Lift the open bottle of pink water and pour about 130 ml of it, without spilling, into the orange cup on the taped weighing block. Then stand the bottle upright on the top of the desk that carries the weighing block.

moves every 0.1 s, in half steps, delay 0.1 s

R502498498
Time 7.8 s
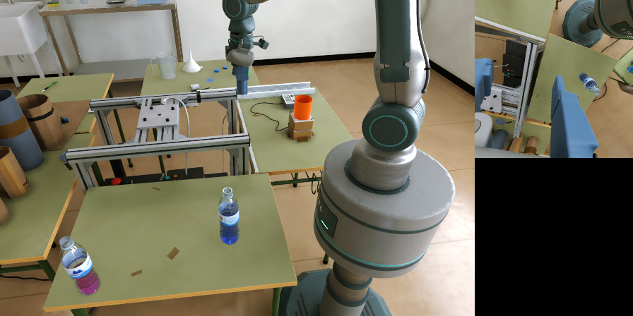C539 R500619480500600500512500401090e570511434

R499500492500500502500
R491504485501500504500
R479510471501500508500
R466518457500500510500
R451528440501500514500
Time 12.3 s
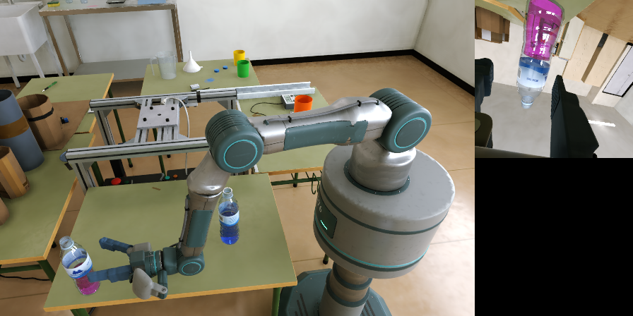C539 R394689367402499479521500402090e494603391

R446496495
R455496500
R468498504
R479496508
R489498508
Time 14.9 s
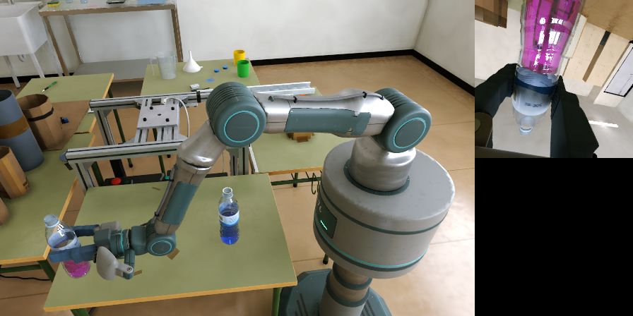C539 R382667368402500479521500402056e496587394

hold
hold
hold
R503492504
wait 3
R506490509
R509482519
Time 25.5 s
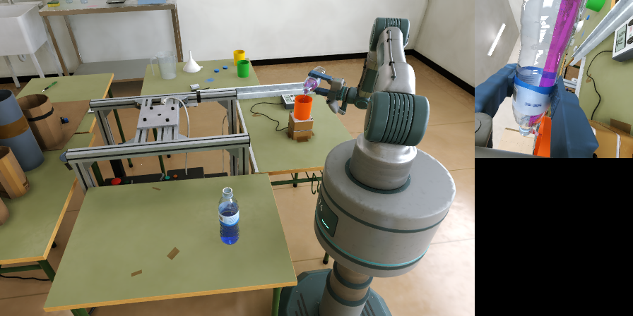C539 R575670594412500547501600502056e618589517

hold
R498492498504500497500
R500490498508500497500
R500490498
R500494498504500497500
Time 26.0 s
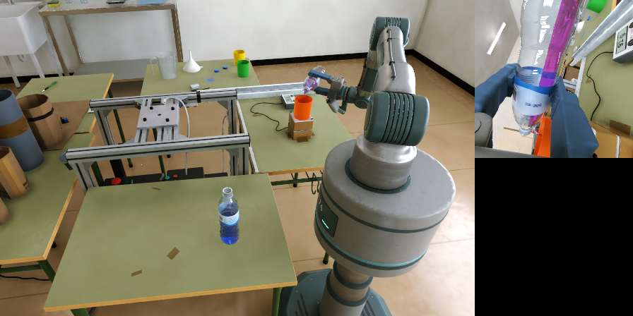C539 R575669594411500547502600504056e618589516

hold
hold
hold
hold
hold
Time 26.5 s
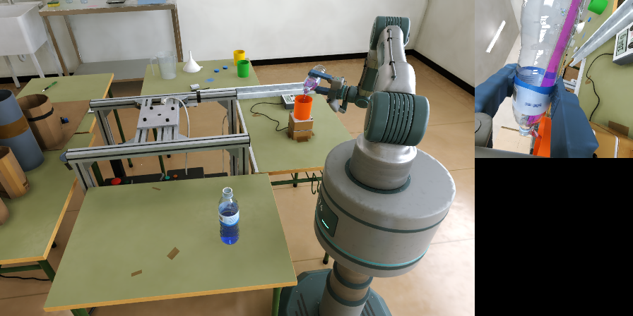C539 R575669594411500547503600506056e618588516

hold
hold
hold
hold
hold
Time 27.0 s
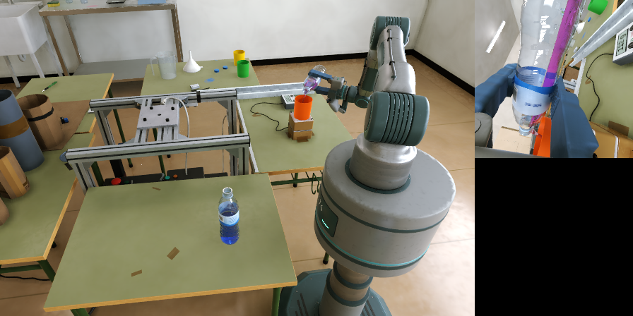C539 R575669594411500547503600505056e618588516

hold
hold
R498494498504500499500
hold
R498494498504500497500
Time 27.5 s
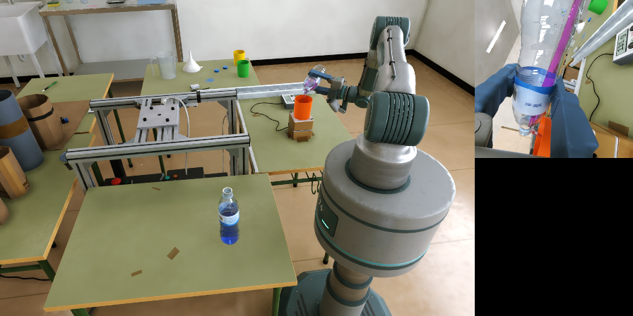C539 R575669594411500547503600506056e618588516

hold
hold
hold
R500496498
hold
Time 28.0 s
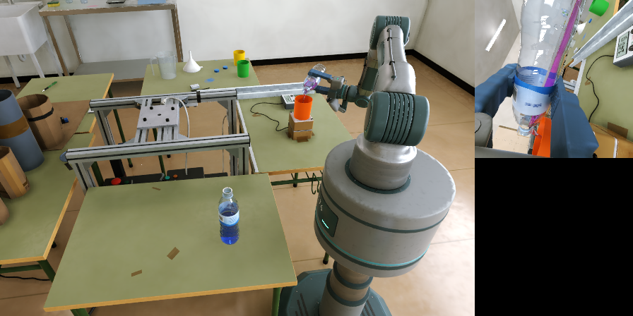C539 R575668595411500547504600508056e618588516

hold
hold
hold
hold
hold
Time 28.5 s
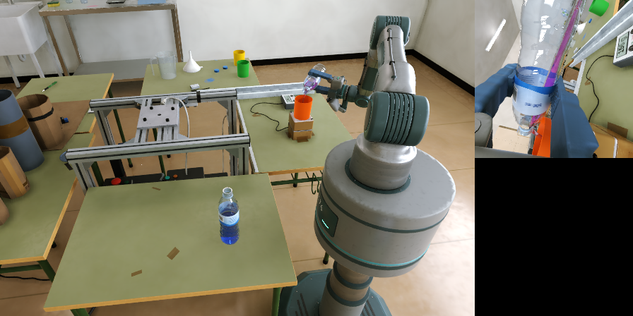C539 R575668595411500547504600508056e618588516

hold
R499496496502500500500
hold
R498496498
hold
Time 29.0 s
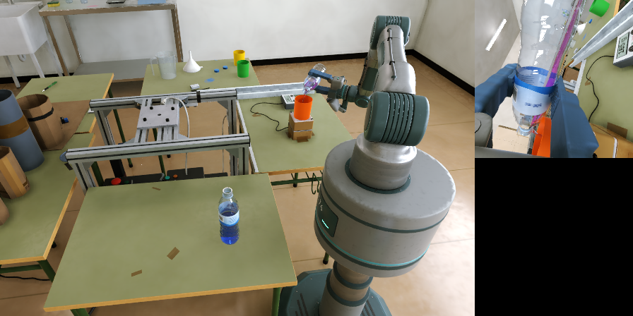C539 R575668594412500547504600509056e618588516

R497506496491500504500
R499516494481500509500
R499518494479500510500
R497512496485500509500
R497504496
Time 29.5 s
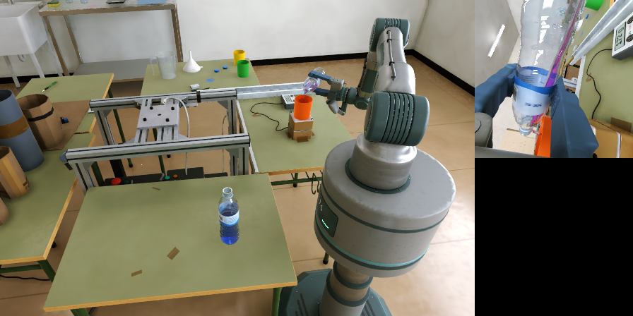C539 R575671594411500547498600497056e618591517

hold
hold
hold
hold
hold
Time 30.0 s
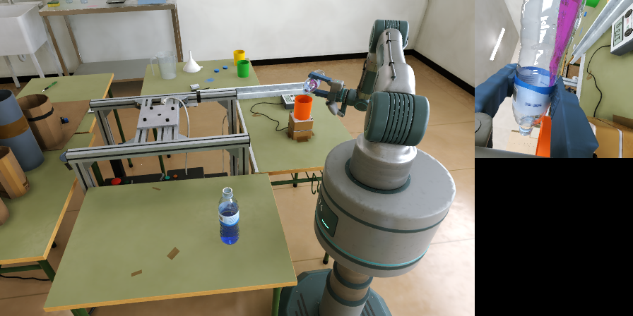C539 R575672594412500547497600495056e618591517

hold
hold
hold
hold
hold
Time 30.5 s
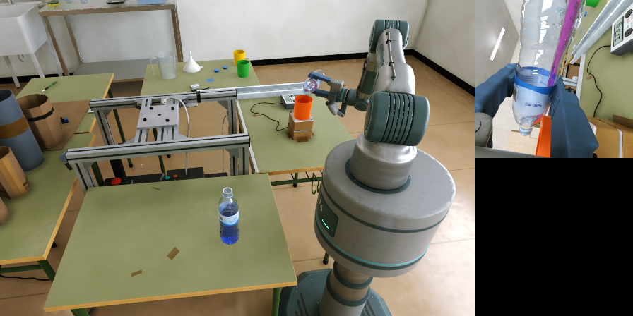C539 R575672594412500547497600495056e618591517

hold
hold
hold
hold
hold
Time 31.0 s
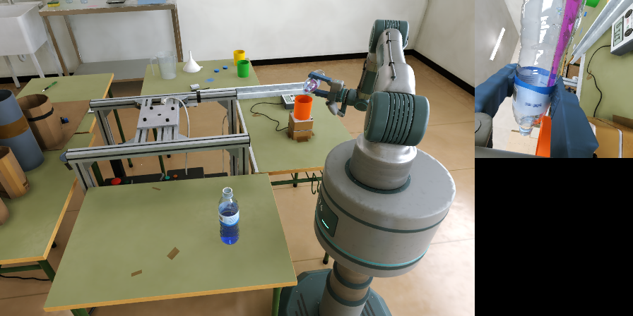C539 R575672594412500547497600495056e618591517

hold
hold
hold
hold
hold
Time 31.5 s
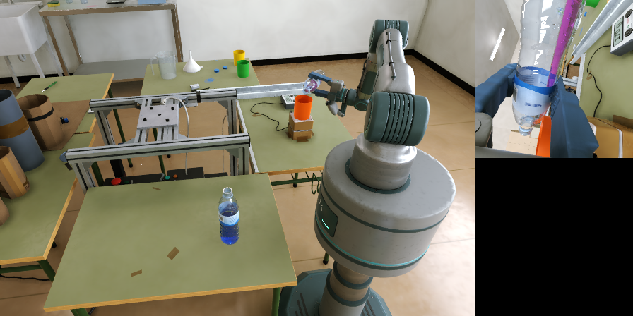C539 R575672594412500547497600495056e618591517

hold
R500498498494500503500
R500500500485500507500
R500504500474500513500
R500506500465500519500
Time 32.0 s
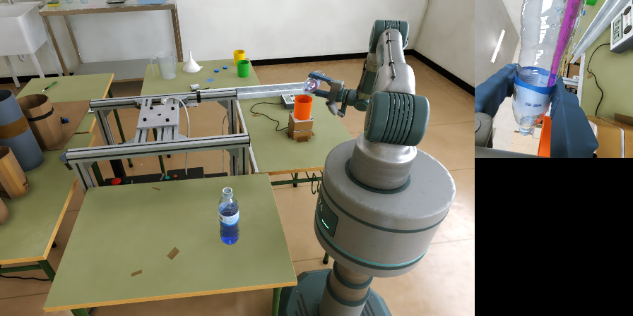C539 R575672594412500547495599490056e619591517

R500510500457502522500
R502510502454502525500
R502510502456502524500
R502508502458502524500
R500508502459502522500
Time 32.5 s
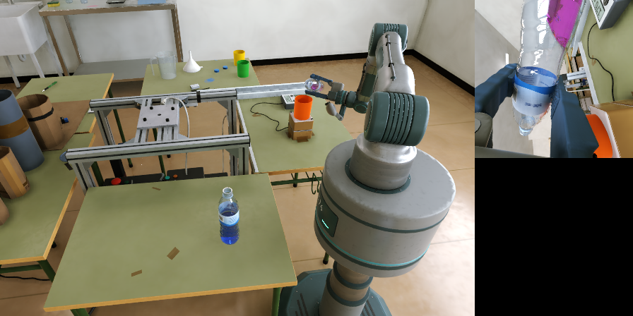C539 R575675595412500548475586455056e619594517

R500508502459502522500
R500508502461500521500
R502508502463500521500
R502508502467502518500
R502508502467502518500
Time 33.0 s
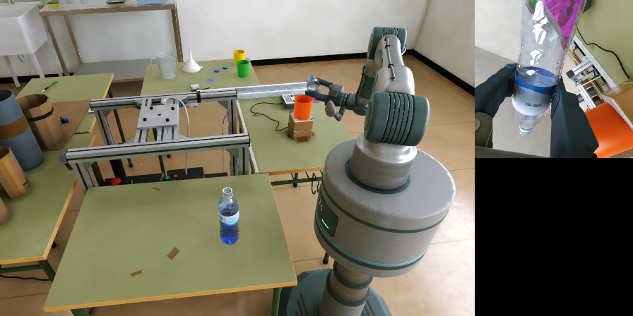C539 R576678596413500548460557428056e619597518

R500508502469500518500
R500506502471500517500
R500506502472500515500
R500506502472500515500
R502506502474500515500
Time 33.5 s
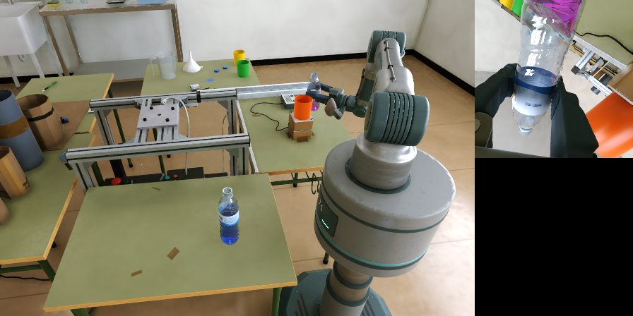C539 R577681597413500549453527416056e619600518

R503508504476500514500
R503510504476498512500
R500512502479496510500
R500516500489496506500
R498524498
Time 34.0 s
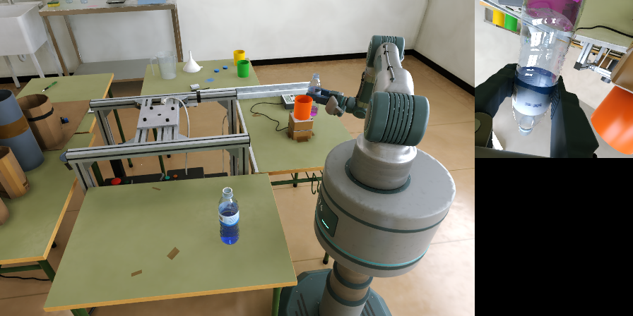C539 R577684598412500548452502412056e620605518

R498522498
R498516498
hold
hold
R500496498500498498500
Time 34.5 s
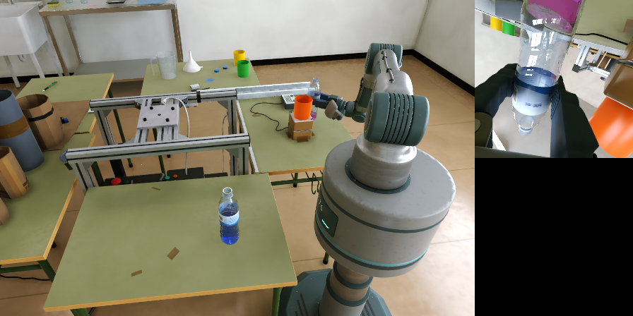C539 R577689599412499547453500412056e620610518

hold
hold
R497498496500500500534
hold
hold
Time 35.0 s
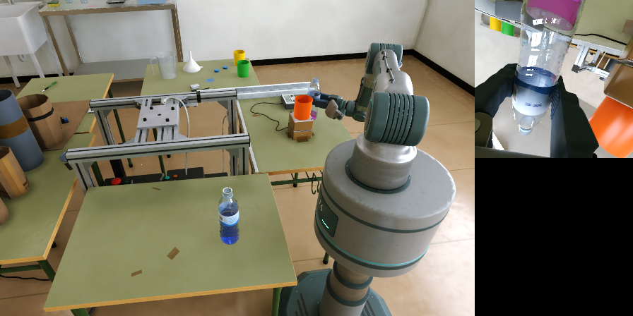C539 R577689599411500546454500411056e620610518

hold
hold
hold
hold
R504496489
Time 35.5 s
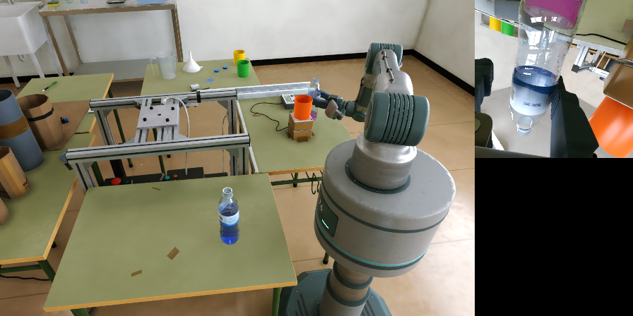C539 R577689598411500546454500411090e620610518

R511494480
R529490468
R548486461
R569482453
R581476451
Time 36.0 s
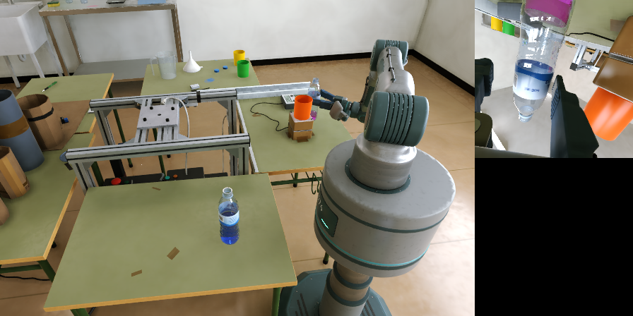C539 R583688593412500547453500412090e625607517

R578472458
R563474466
R540480476
R526484485
R511490492
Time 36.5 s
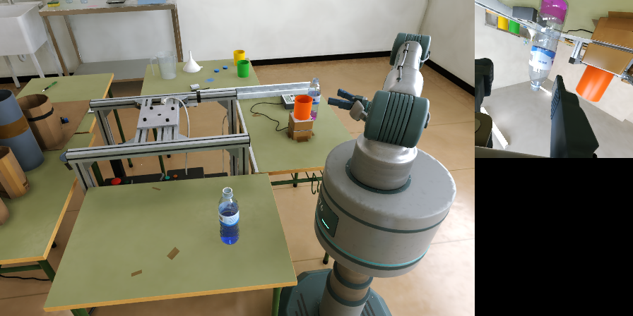C539 R601683583412500547453500412090e637600511

hold
hold
hold
hold
hold
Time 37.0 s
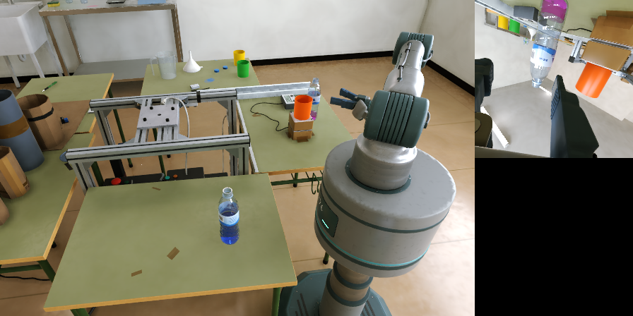C539 R602682583411500546454500411090e638600511

hold
hold
hold
hold
hold
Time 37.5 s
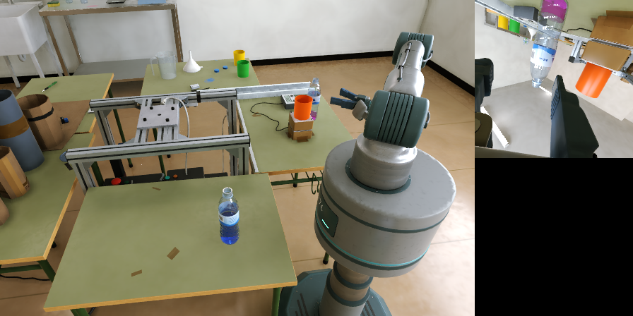C539 R602682583411500546454500411090e638600511

hold
hold
hold
hold
hold
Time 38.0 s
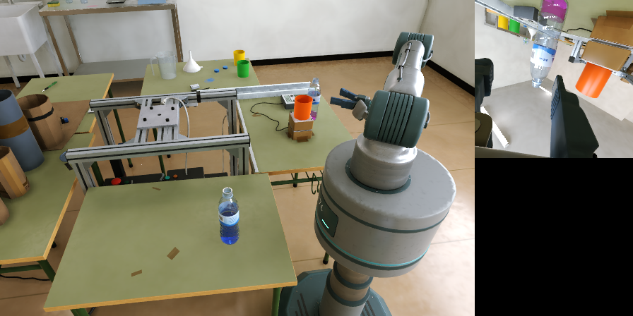C539 R602682583411500546454500411090e638600511

hold
hold
hold
hold
hold
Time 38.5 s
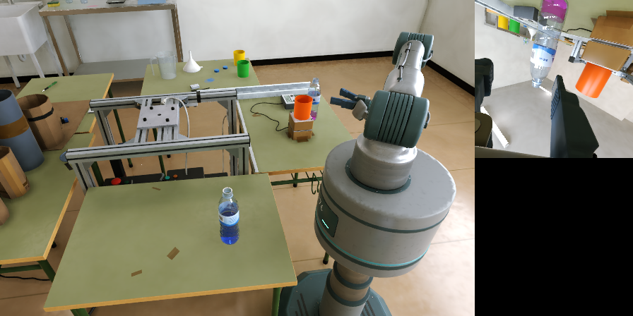C539 R602682583411500546454500411090e638600511

done
